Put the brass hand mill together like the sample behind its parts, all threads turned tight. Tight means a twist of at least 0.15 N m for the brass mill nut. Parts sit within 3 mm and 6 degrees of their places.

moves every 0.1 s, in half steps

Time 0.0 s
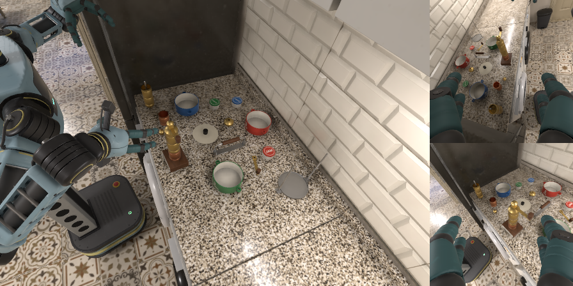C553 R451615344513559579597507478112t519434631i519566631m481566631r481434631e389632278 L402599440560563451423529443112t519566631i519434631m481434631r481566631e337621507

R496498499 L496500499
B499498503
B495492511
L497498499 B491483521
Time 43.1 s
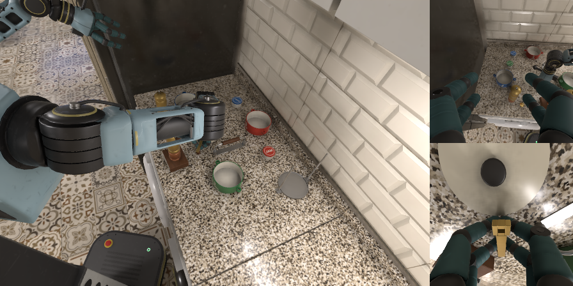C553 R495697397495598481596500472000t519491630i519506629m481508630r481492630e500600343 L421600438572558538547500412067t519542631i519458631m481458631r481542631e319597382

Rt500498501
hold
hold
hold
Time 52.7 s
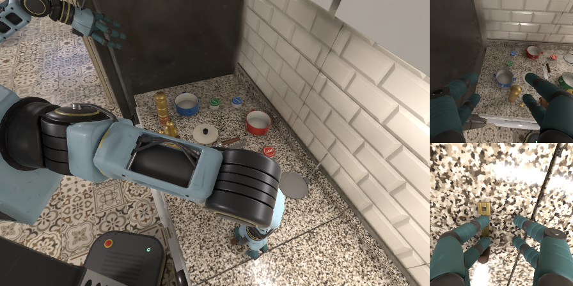C553 R540698298500600500558500419034t519475631i519525631m481525631r481475631e515572284 L421600438572558538547500412067t519542631i519458631m481458631r481542631e319597382

R502470493
R500464494
R499470496
hold
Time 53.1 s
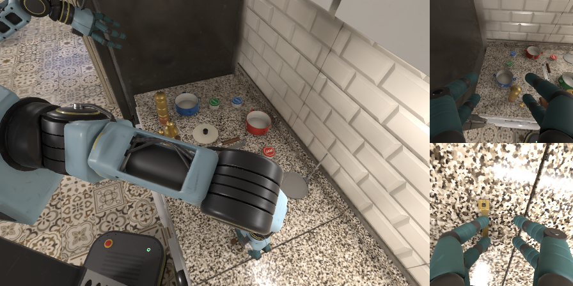C553 R540693297500600500558500419034t519475631i519525631m481525631r481475631e513568281 L421600438572558538547500412067t519542631i519458631m481458631r481542631e319597382

R498494501
hold
hold
hold
hold
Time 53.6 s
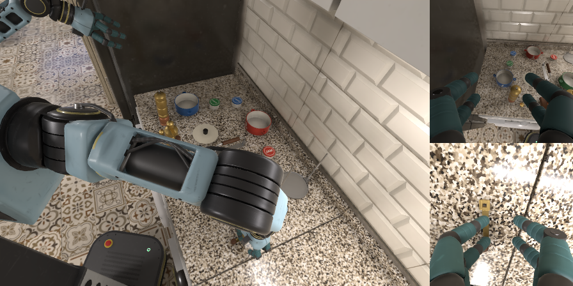C553 R540693297500600500558500419034t519475631i519525631m481525631r481475631e513568281 L421600438572558538547500412067t519542631i519458631m481458631r481542631e319597382

R497490497
R497482499
R497466499
R497456499500502500500
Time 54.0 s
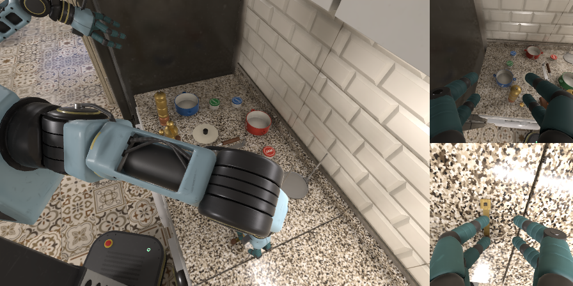C553 R540690297500600500558500419034t519475631i519525631m481525631r481475631e512566280 L421600438572558538547500412067t519542631i519458631m481458631r481542631e319598382

R495458498499516498500
R491466499501534497500
R486470503501556496500
R481472505501572496500
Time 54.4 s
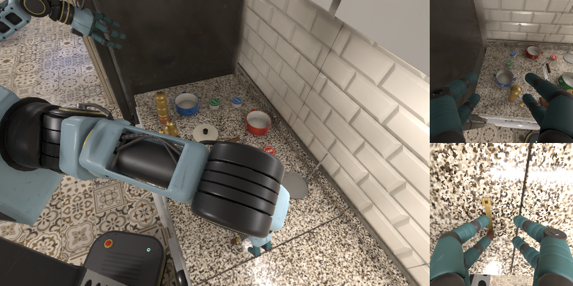C553 R539684297502600500543499410034t519475631i519525631m481525631r481475631e511560279 L421600438572558538547500412067t519542631i519458631m481458631r481542631e319598382

R473476508498582494500e501464525
R467484510498586494500
R462492512498588494500
R462502512500588494500
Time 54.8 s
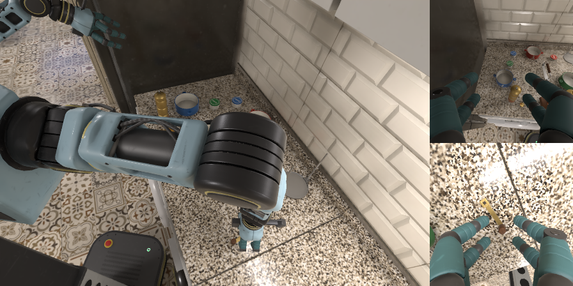C553 R535680299505600497493497400034t519475631i519525631m481525631r481475631e511553285 L421600438572558538547500412067t519542631i519458631m481458631r481542631e319597382

R462510512500588494500
R462516512500588494500
R465518508500588494500
R467520510500586494500
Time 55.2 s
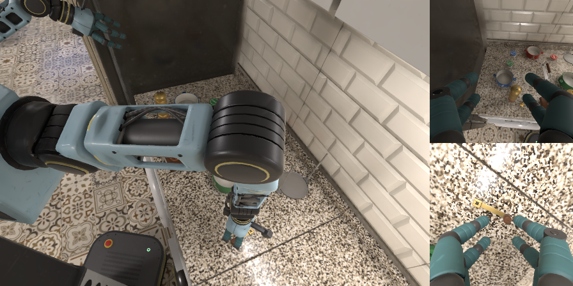C553 R528683301506600494443498418034t519475631i519525631m481525631r481475631e513554291 L421600438572558538547500412067t519542631i519458631m481458631r481542631e319597382

R474520505501574496500
R481516505499558496500
R486510503499536498500
hold
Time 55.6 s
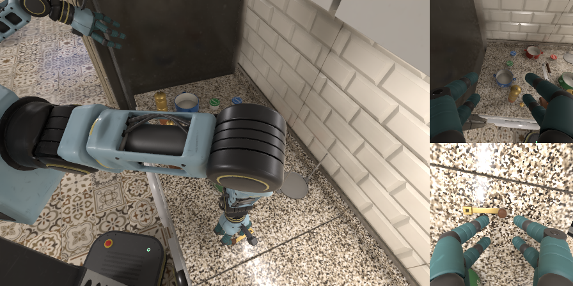C553 R525686302506599491417500445034t519475631i519525631m481525631r481475631e514557290 L421600438572558538547500412067t519542631i519458631m481458631r481542631e319597382

hold
hold
hold
R499510496
R498524494
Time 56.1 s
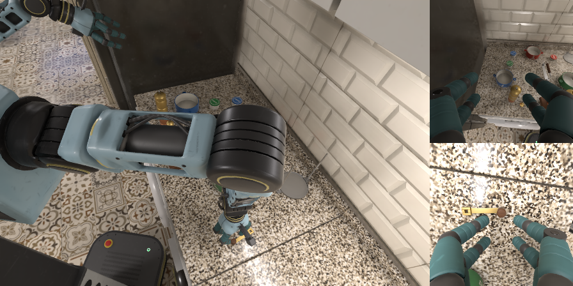C553 R525687302506599491416500446034t519475631i519525631m481525631r481475631e514558290 L421600438572558538547500412067t519542631i519458631m481458631r481542631e319597382

R498540494502500499500
R499546496
R499544496
R499536498
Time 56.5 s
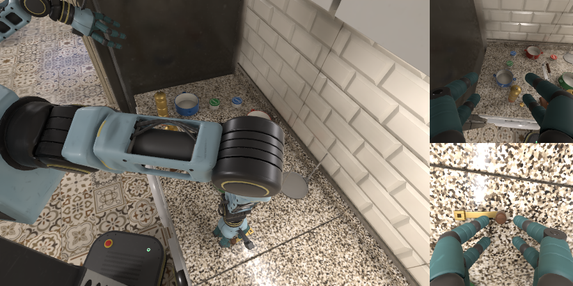C553 R525694302506599491416500446034t519475631i519525631m481525631r481475631e516565292 L421600438572558538547500412067t519542631i519458631m481458631r481542631e319597382

R497522499
hold
hold
Rt500506500i500495500m500494500r500506500
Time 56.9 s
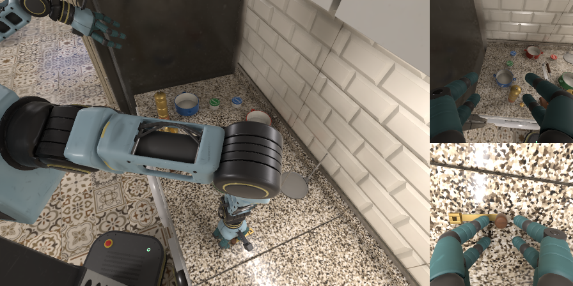C553 R525697302506599491416500446034t519475631i519525631m481525631r481475631e516567293 L421600438572558538547500412067t519542631i519458631m481458631r481542631e319597382

Rt500512500i500489500m500488500r500512500
Ri500488500
Rt500506498i500490497m500490497r500510497
Rt500515494i500477490m500477490r500523490
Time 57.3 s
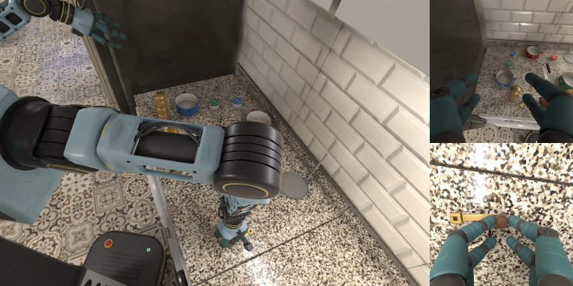C553 R525697302506599491416500446015t519485631i519516631m481514631r481486631e516567293 L421600438572558538547500412067t519542631i519458631m481458631r481542631e319597382

Rm500479490r500521490
Rt500516493i500477489m500481490r500519490
Rm500486492r500514492
Rt500514494i500479490m500487493r500512493
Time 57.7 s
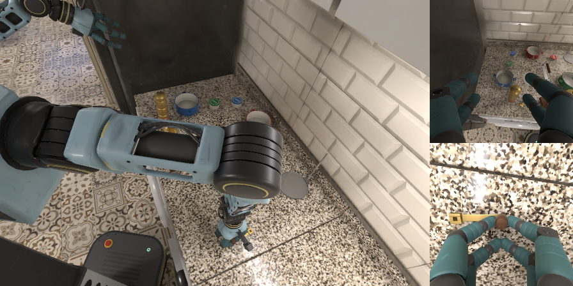C553 R525697302506599491416500446012t519487630i519514630m481505627r481494627e516567293 L421600438572558538547500412067t519542631i519458631m481458631r481542631e319597382

Rt500513495i500479491m500488494r500512494
Ri500480491m500489494r500511494
hold
R497496499t500512495i500481492m500490495r500510495
R503482501500492500500
R507464508500482500500
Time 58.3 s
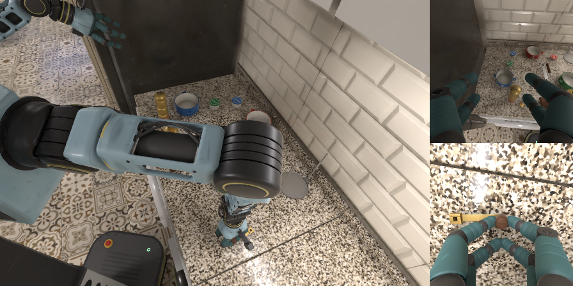C553 R526696302506599491417500444012t519487630i519515630m481506627r481494627e516567292 L421600438572558538547500412067t519542631i519458631m481458631r481542631e319597382

R510444522500470500500t500511495i500482492r500509495
R510432535500460500500m500491495
R506428547500456500500
R506432557500454500500
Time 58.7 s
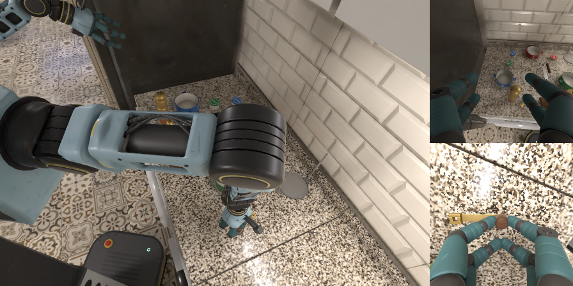C553 R528684309508599493432500426012t519487630i519515630m481506627r481494627e514558291 L421600438572558538547500412067t519542631i519458631m481458631r481542631e319597382

R507442568500452500500t500512495i500481491m500490495r500510495
R511450572502452499500e494484494
R511456579502454499500
R508458582502454499500
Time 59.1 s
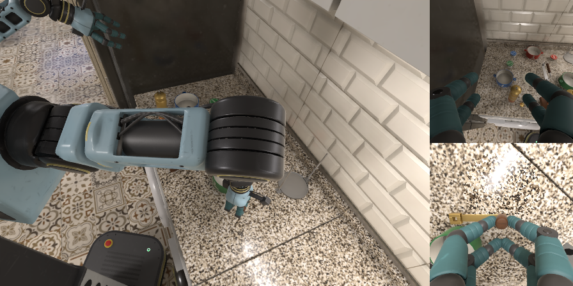C553 R530675322510599496456500410012t519487630i519515630m481506627r481494627e513553290 L421600438572558538547500412067t519542631i519458631m481458631r481542631e319597382

R501458585500454500500
R495458587500452500500
R488456590500454500500
R483456589502454499500
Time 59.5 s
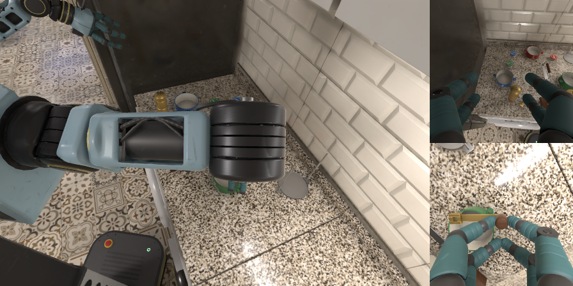C553 R529668338510599498484500401012t519487630i519515630m481506627r481494627e513554291 L421600438572558538547500412067t519542631i519458631m481458631r481542631e319597382

R478458587502454499500
R474458586502452499500
R469458584502454499500
R463458581502454499500
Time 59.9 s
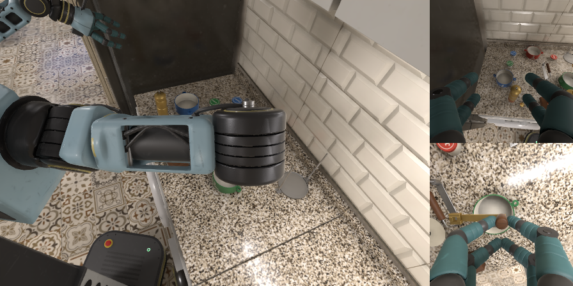C553 R524661354511599502512500401012t519487630i519515630m481506627r481494627e514557293 L421600438572558538547500412067t519542631i519458631m481458631r481542631e319597382

R458460579500454500500
R453460576500454500500
R452462573501454502500
R448462568503454501500
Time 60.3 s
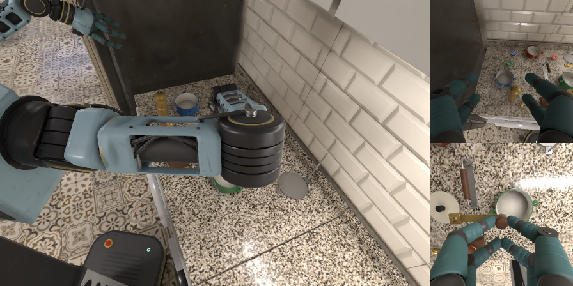C553 R517654368509599504540500408012t519487630i519515630m481506627r481494627e516564297 L421600438572558538547500412067t519542631i519458631m481458631r481542631e319597382

R447464564502454499500
R447466564502454499500
R450470569500454500500
R455474576500452500500
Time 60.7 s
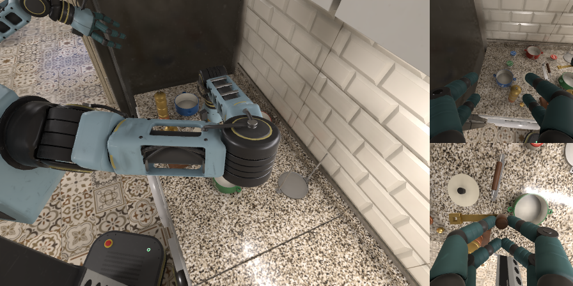C553 R508649380508599506564500424012t519487630i519515630m481506627r481494627e518574302 L421600438572558538547500412067t519542631i519458631m481458631r481542631e319597382

R458476579500452500500
R458478579502454499500
R456480578502454499500
R454480578502454499500
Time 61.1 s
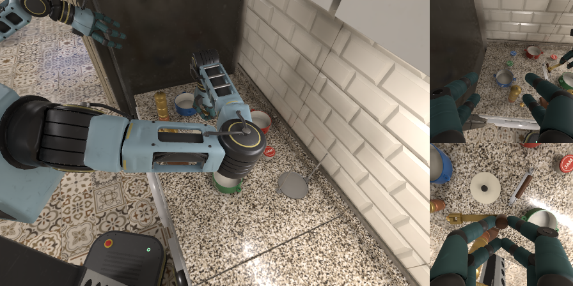C553 R500645395505600508584500445012t519487630i519515630m481506627r481494627e516589313 L421600438572558538547500412067t519542631i519458631m481458631r481542631e319597382

R449482578502454499500
R449484576502454499500
R446486575502454499500
R444486574502454499500
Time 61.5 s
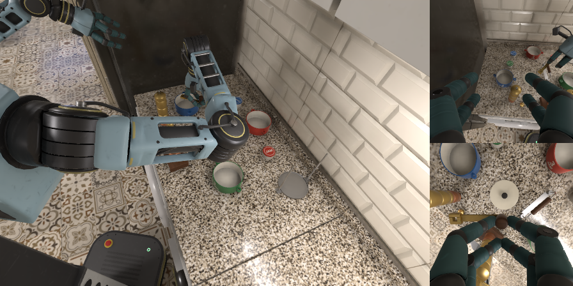C553 R492643409502600510596501471012t519487630i519515630m481506627r481494627e510597328 L421600438572558538547500412067t519542631i519458631m481458631r481542631e319597382

R441490572502454499500
R438492569502454499500
R435494566502454499500
R434496560502454499500
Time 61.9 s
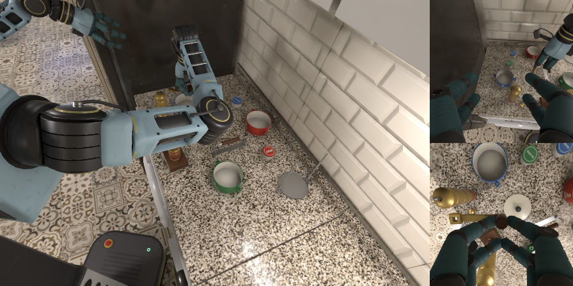C553 R481642421499600510600501499012t519487630i519515630m481506627r481494627e502600341 L421600438572558538547500412067t519542631i519458631m481458631r481542631e319597382

R439498550502460499500
R447502536502468499500
R464500519502480499500
R481500507
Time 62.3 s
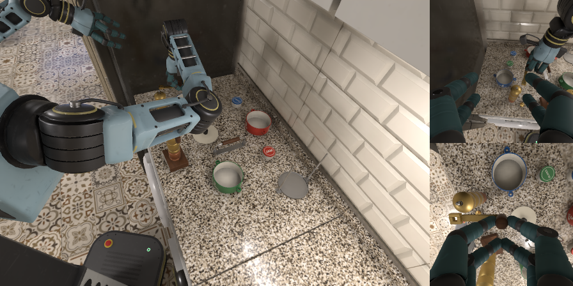C553 R472642428498599510598500518012t519487630i519515630m481506627r481494627e495599349 L421600438572558538547500412067t519542631i519458631m481458631r481542631e319597382

hold
hold
hold
R499498498
hold
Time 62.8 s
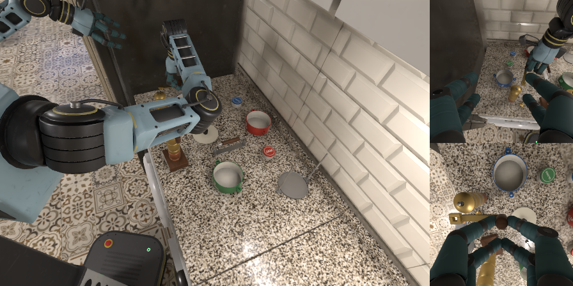C553 R472642428498599510598500518012t519487630i519515630m481506627r481494627e495600349 L421600438572558538547500412067t519542631i519458631m481458631r481542631e319597382

R495500504
R488504513i500480490m500489494
R484512521500498500500
R482518521
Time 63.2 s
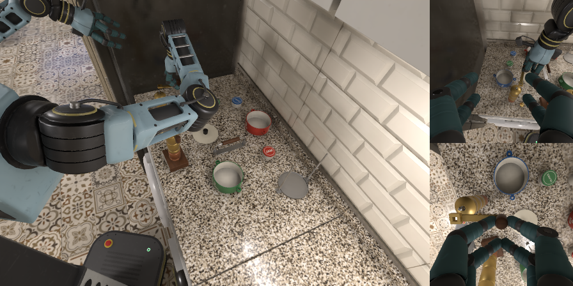C553 R471644431498599510598500519012t519486630i519514630m481505627r481494627e493600351 L421600438572558538547500412067t519542631i519458631m481458631r481542631e319597382

R485522516
R490520508
R496518499
R499518496
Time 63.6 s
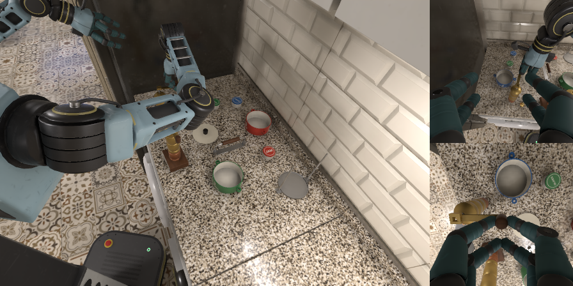C553 R469648433498599510598500519012t519486630i519514630m481505627r481494627e491600353 L421600438572558538547500412067t519542631i519458631m481458631r481542631e319597382

R499518496
R499518496
R497514499
R499512498
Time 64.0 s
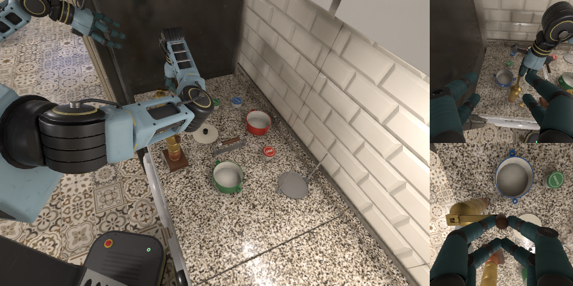C553 R469651433498599510598500519012t519487630i519515630m481505627r481494627e490602353 L421600438572558538547500412067t519542631i519458631m481458631r481542631e319597382

R499508498
Ri500479490r500511494
Ri500478490m500488494r500512494
Ri500477489
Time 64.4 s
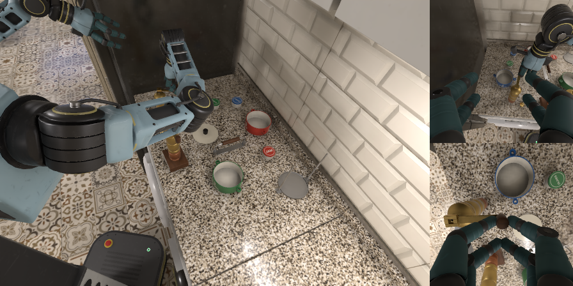C553 R469652433498599510598500519012t519487629i519515630m481505627r481494627e490602353 L421600438572558538547500412067t519542631i519458631m481458631r481542631e319597382

hold
hold
hold
hold
R501500496
